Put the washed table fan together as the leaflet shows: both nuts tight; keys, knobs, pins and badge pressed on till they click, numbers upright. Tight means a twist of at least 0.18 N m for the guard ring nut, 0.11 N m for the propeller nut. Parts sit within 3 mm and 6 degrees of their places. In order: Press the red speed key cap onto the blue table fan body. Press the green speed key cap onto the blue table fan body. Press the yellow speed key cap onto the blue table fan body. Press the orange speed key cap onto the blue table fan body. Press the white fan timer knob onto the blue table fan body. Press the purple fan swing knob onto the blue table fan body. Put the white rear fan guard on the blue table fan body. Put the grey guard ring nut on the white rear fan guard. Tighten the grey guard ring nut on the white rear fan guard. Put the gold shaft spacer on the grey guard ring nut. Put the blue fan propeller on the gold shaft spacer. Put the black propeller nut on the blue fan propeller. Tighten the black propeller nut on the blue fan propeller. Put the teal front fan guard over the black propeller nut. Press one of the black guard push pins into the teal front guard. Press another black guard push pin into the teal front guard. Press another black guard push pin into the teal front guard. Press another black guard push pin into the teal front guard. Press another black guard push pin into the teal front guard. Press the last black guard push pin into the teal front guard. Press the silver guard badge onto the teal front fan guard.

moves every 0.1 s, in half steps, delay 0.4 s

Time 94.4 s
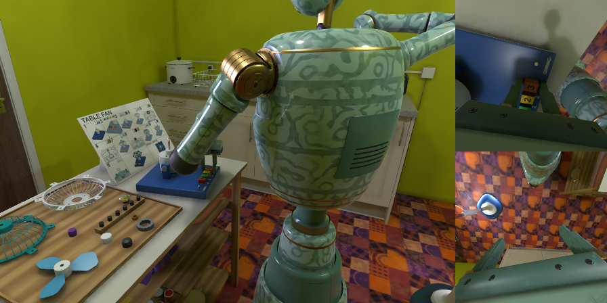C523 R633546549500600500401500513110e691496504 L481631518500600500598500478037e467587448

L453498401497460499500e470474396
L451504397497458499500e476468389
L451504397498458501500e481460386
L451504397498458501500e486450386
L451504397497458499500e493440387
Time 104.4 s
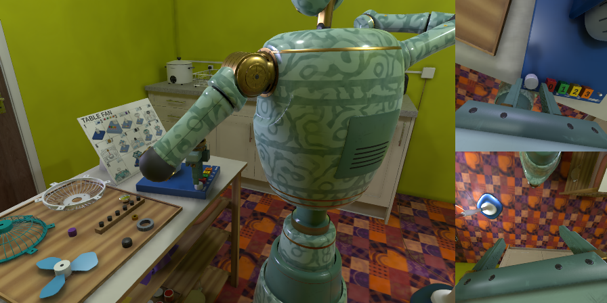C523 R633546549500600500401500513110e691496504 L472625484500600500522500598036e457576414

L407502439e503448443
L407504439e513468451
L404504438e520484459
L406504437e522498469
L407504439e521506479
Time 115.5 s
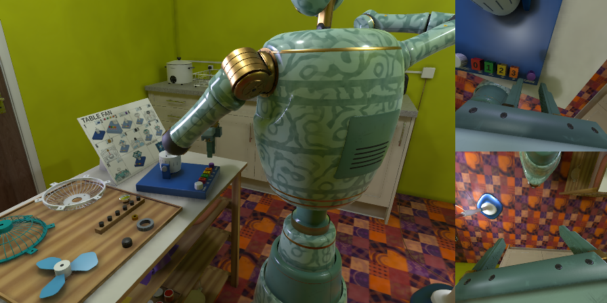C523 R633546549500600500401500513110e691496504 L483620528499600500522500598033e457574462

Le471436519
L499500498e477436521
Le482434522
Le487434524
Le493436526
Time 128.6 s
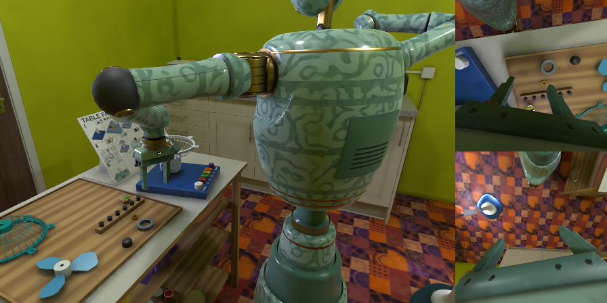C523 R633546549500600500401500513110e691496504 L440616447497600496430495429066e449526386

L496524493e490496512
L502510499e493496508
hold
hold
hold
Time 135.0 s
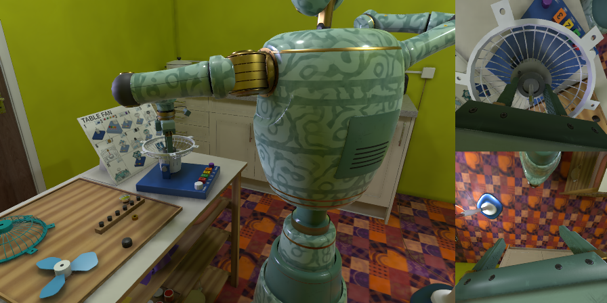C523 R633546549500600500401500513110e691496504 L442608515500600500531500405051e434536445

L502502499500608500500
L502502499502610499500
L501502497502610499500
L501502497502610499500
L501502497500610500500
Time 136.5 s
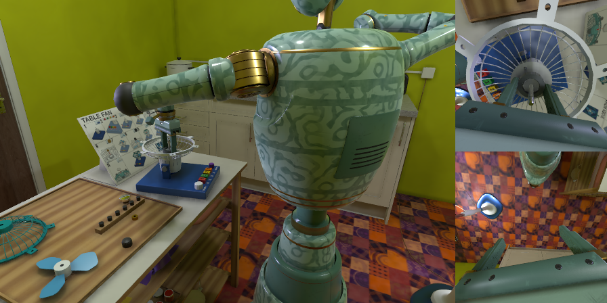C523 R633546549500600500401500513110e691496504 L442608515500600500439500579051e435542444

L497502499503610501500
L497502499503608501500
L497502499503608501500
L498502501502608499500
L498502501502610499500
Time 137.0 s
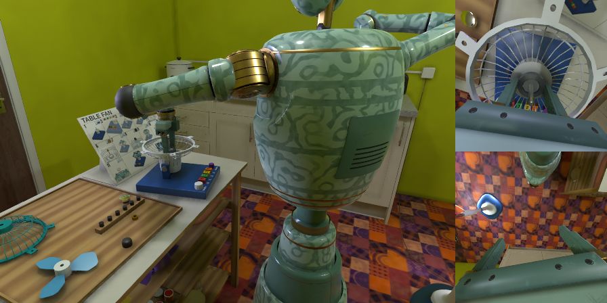C523 R633546549500600500401500513110e691496504 L442609515500600499542501591051e436544444

L498502501502610499500
L498502501502610499500
L498502501502608499500e501502497
L500502500502600499500
L500502500500564500500
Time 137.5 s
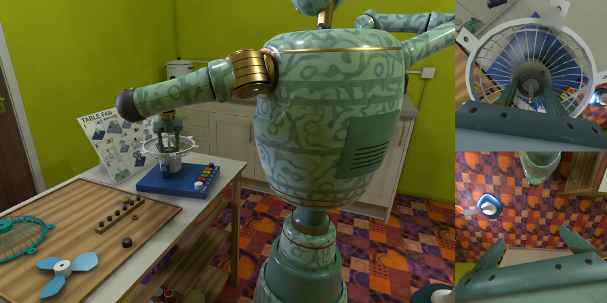C523 R633546548500600500401500513110e691496504 L442609515500600499599500514051e437546443

L500502500500526500500
hold
hold
L500502500500500500513
hold
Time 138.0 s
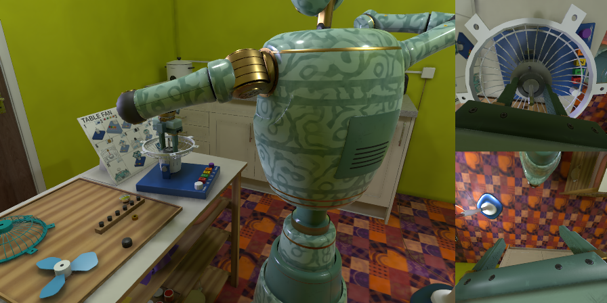C523 R633546549500600500401500513110e691496504 L442609515500600500586500448051e437547443

hold
hold
L500498500500492500500
L500498500500456500500
L500498500500416500500
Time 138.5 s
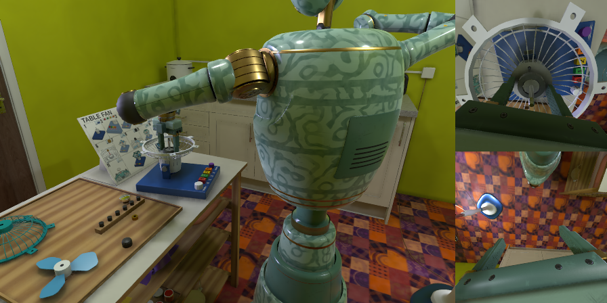C523 R633546549500600500401500513110e691496504 L442609515500600500585500448064e437547443

L500500500500398500500
L500500500500394500500
L500498500499394498500
L502498499499394498500
L499498498500394500500
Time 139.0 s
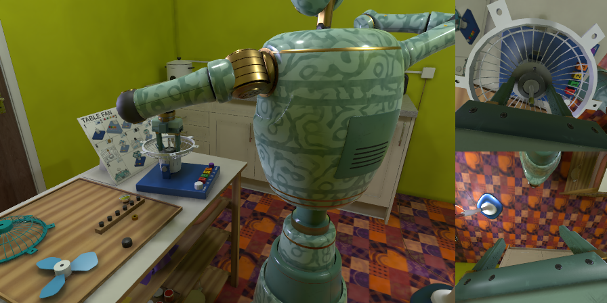C523 R633546549500600500401500513110e691496504 L442609515500600500600500496064e437546443

L499498498498392501500
L500500500498394501500
L503500501500394500500
L502500499500394500500
L499498498500394500500
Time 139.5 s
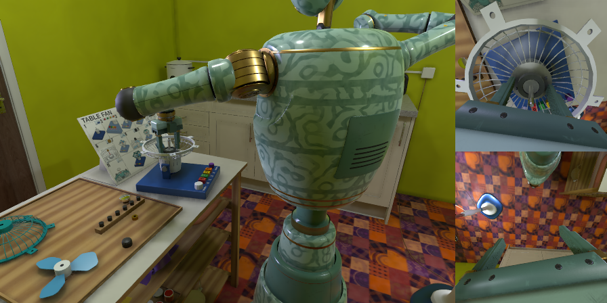C523 R633546549500600500401500513110e691496504 L442609515500600500559500581064e436545443

L499498498499394498500
L500500500499394498500
L500500500498394501500e497486504
L502498499498394501500
L502498499500394500500
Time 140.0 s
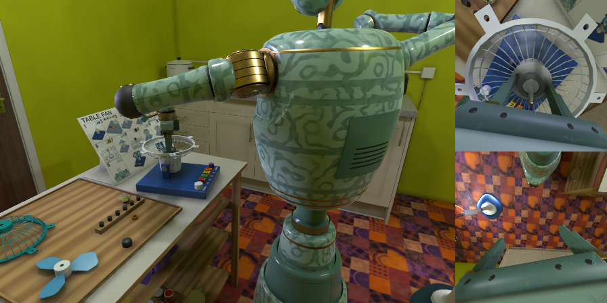C523 R633546549500600500401500513110e691496504 L442609515500600500475500597064e436543443

L500500500499394498500
L499498498499394498500
L500498500500394500500
L502500499500394500500
L502500499500394500500
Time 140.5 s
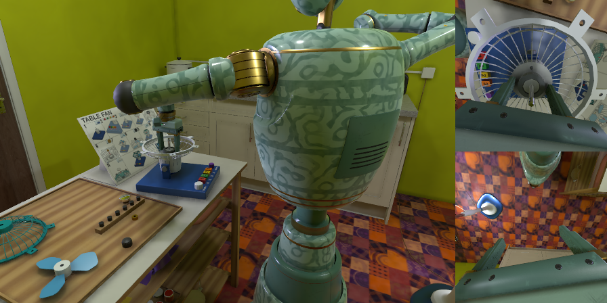C523 R633546549500600500401500513110e691496504 L442609515500600500403500524064e435540444

L500498500499394498500
L500498500499394498500
L500500500500394500500
L500500500498394501500
L499498498498394501500
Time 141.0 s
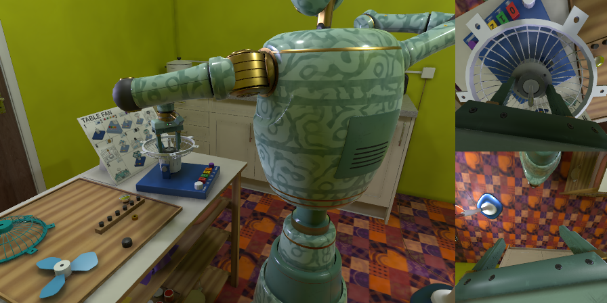C523 R633546549500600500401500513110e691496504 L442609515500600500426500432064e435539444

L500498500500394500500
L502498499500394500500e498486501
L501500497500400500500
L500500500500436500500
hold
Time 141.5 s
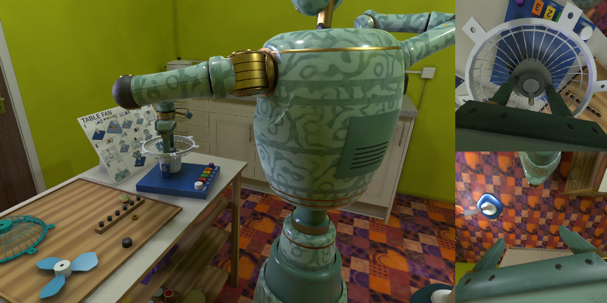C523 R633546549500600500401500513110e691496504 L442609515500600500515500401064e435537445

L500498500
hold
hold
hold
L500500500500500500460
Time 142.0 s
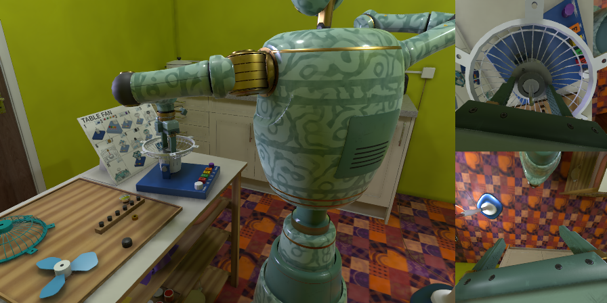C523 R633546549500600500401500513110e691496504 L442609515500600500559500419064e435536445

L500500500500500500460
L502500499500500500460
L502500499500500500490
L502500499500522500490
L502500499500564500490
L502500499500594500500
L502500499502604499500
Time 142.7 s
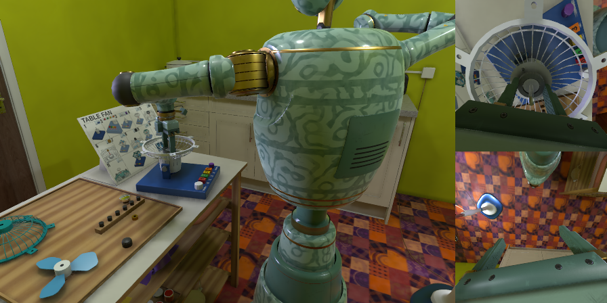C523 R633546549500600500401500513110e691496504 L442609515500600500559500419049e434536445

L502500499502606499500
L502500499500606500500
L502500499500606500500
L502500499502606499500
L501500497502604499500
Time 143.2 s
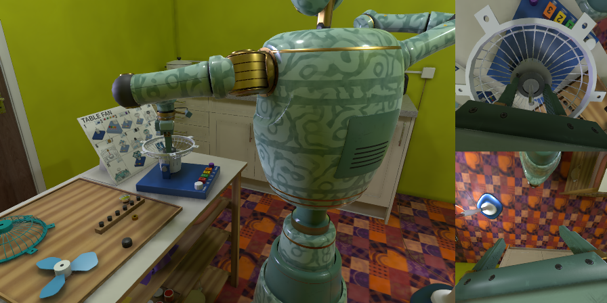C523 R633546549500600500401500513110e691496504 L442609515500600500504500400049e435537445

L501500497502604499500
L499500498502604499500
L500500500500604500500
L500500500500604500500e500500500
L500500500502606499500
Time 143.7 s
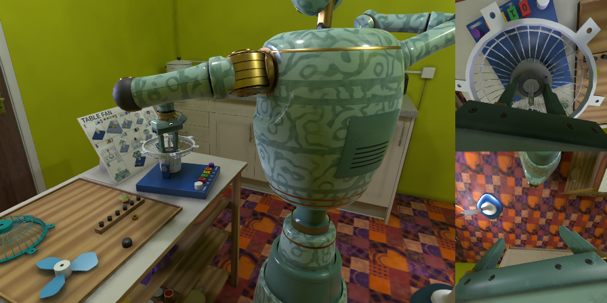C523 R633546549500600500401500513110e691496504 L442609515500600500420500440049e435539445

L500500500502606499500
L500500500502604499500
L500500500502604499500
L502500499502604499500
L502500499502604499500
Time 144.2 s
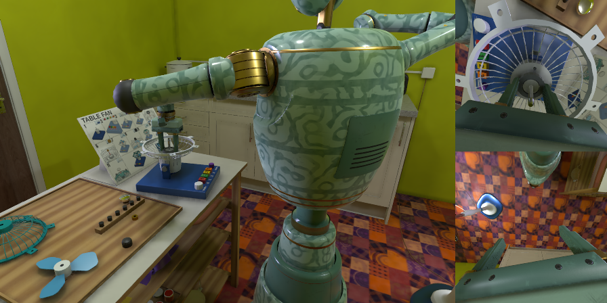C523 R633546549500600500401500513110e691496504 L442609514500600499405500532047e435540444

L502500499502606499500
L502500499502606499500
L502500499502604499500
L502500499502604499500
L502500499502604499500
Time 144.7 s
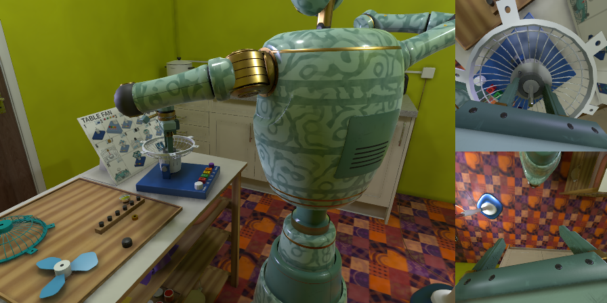C523 R633546549500600500401500513110e691496504 L442609515500600499472501596047e436543444

L502500499502606499500
L501500497502604499500
L501500497502604499500
L501500497502606499500e499500494
L501500497501606497500
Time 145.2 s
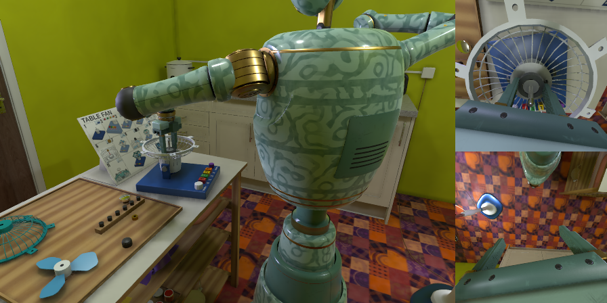C523 R633546549500600500401500513110e691496504 L442609515499600499571501571047e436545444

L501500497501604497500
L499500498501582497500
L499500498501542497500
hold
hold
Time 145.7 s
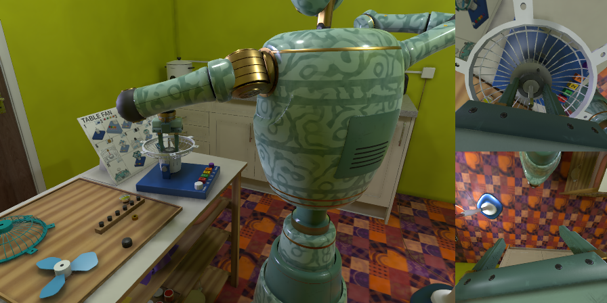C523 R633546549500600500401500513110e691496504 L442609515499600500598501482047e437547443

L499500498499498498517
hold
hold
hold
L500498500500492500500
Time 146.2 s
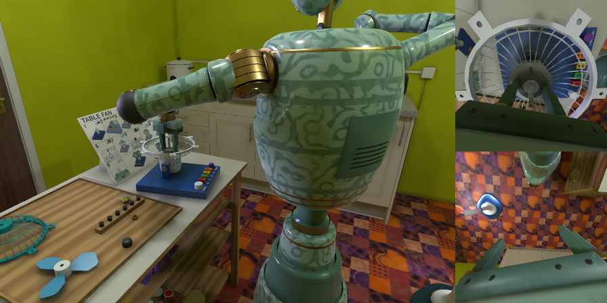C523 R633546549500600500401500513110e691496504 L442609515499600500589501455047e437547443

L500498500500456500500
L501500497500418500500
L501500497500400500500
L500498500500396500500
L500498500500396500500
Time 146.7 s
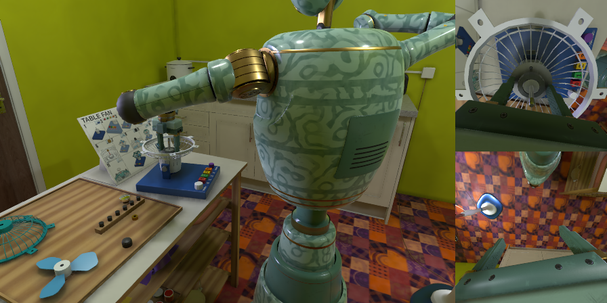C523 R633546549500600500401500513110e691496504 L442609515500600500591500458064e437547443

L500500500500394500500
L500500500500396500500
L500498500499396498500
L500498500499396498500
L499500498498394501500
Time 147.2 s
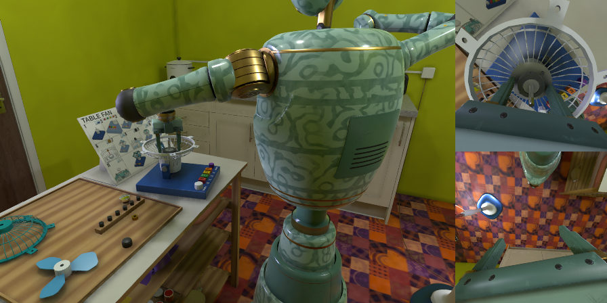C523 R633546549500600500401500513110e691496504 L442609515500600500587500550064e436545443

L499500498498396501500
L500498500500396500500
L502498499499396498500
L502500499499396498500
L500500500500394500500e497486504
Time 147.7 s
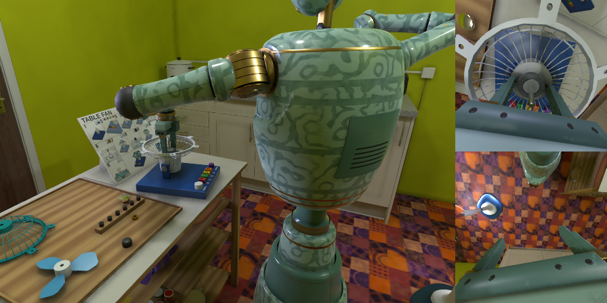C523 R633546549500600500401500513110e691496504 L442609515500600500517500599064e436544443

L500500500498394501500
L500498500500396500500
L502500499499396498500
L500498500499396498500
L500498500500396500500
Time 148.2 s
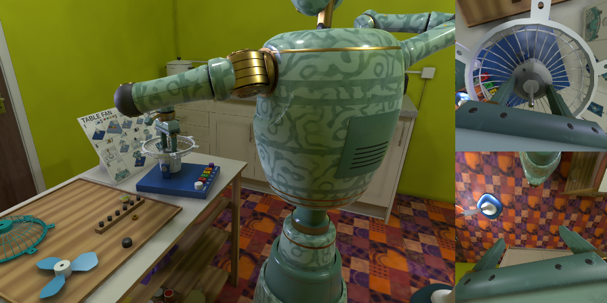C523 R633546549500600500401500513110e691496504 L442609515500600500429500570064e435542444

L502500499498396501500
L502500499499396498500
L500498500500394500500
L499500498500396500500
L500500500500396500500
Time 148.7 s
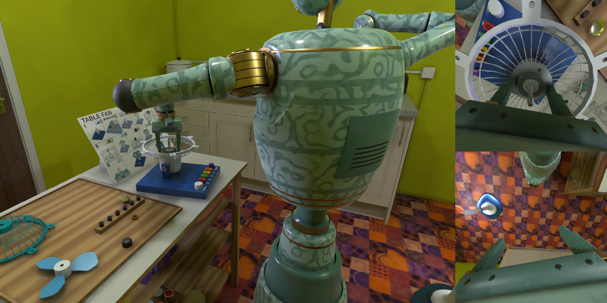C523 R633546549500600500401500513110e691496504 L442609515500600500402500481064e435540444

L500498500499396498500
L502498499499394498500
L502500499500394500500
L499500498498396501500
L500498500500402500500e497486504
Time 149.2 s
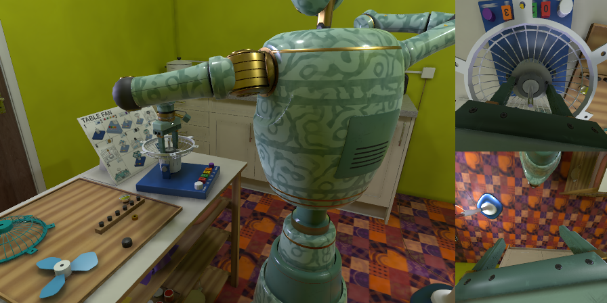C523 R633546549500600500401500513110e691496504 L442609515500600500459500409064e435538445

L500498500500438500500
hold
hold
hold
L500500500500500500460
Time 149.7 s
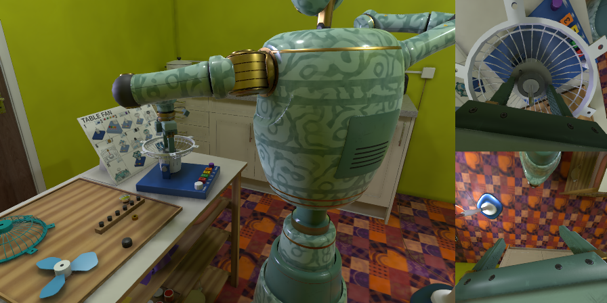C523 R633546549500600500401500513110e691496504 L442609515500600500556500417064e434536445

L500500500500500500460
L502500499500500500460
L502500499500500500490
L502500499500524500490
L502500499500564500490
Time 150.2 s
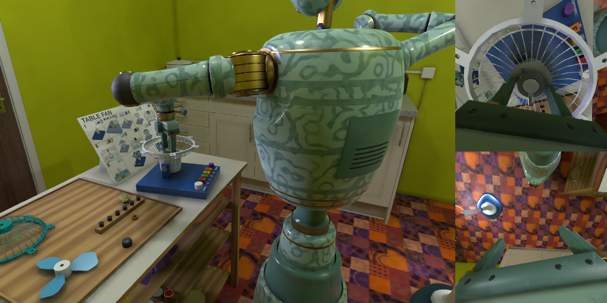C523 R633546549500600500401500513110e691496504 L442609515500600500559500419051e434536445

L502500499502594499500
L502500499502604499500
L502500499502606499500
L502500499503606501500
L502500499503604501500
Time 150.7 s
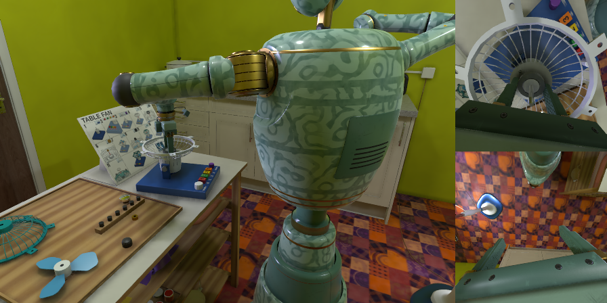C523 R633546549500600500401500513110e691496504 L442609515500600500532500405051e434536445

L502500499502604499500
L502500499502604499500
L501500497502606499500
L501500497501604497500
L501500497501604497500
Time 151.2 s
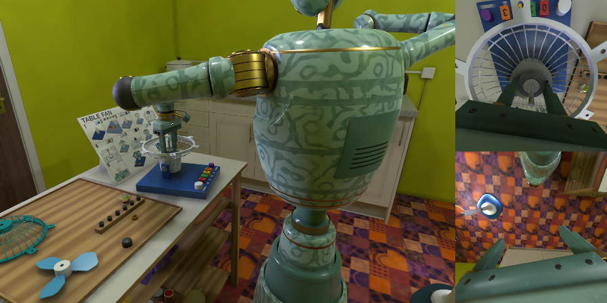C523 R633546549500600500401500513110e691496504 L442609515499600500441499419051e435538445

L501500497501604497500
L501500497501604497500
L501500497500604500500
L499500498500606500500e500500500
L499500498500606500500
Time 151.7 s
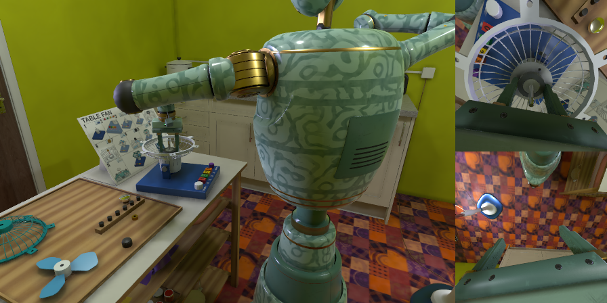C523 R633546549500600500401500513110e691496504 L442609515499600500401499513051e435541444

L499500498500606500500
L499498498500604500500
L499498498500604500500
L499498498500604500500
L499498498500604500500
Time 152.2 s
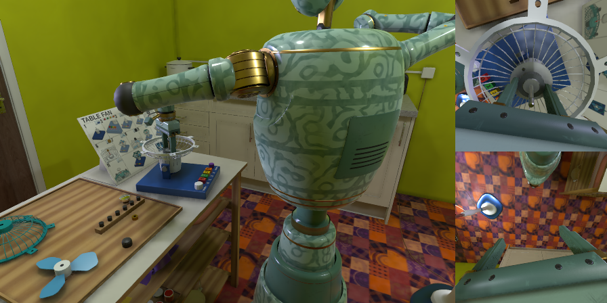C523 R633546549500600500401500513110e691496504 L442609515500600500446500584051e435542444

L497498499502604499500
L497498499502604499500
L498498501503606501500
L498498501503604501500
L498498501503604501500
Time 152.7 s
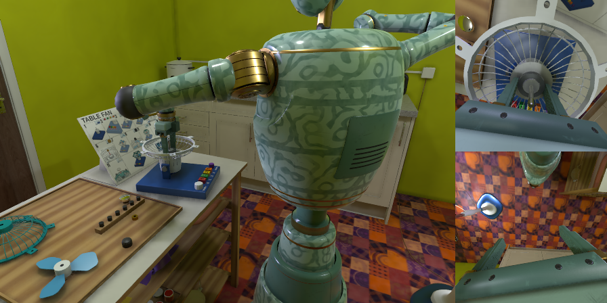C523 R633546549500600500401500513110e691496504 L442609515500600499547500588051e436544444

L500498500502604499500
L500498500502604499500
L500498500502606499500
L500498500502582499500
L500498500502540499500e500496500
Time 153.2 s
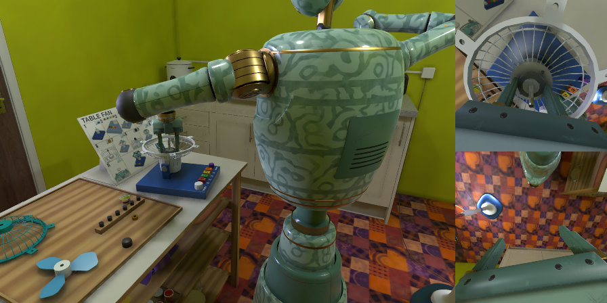C523 R633546549500600500401500513110e691496504 L442609514500600499598501521051e437546443

hold
hold
hold
L500498500500500500513
hold
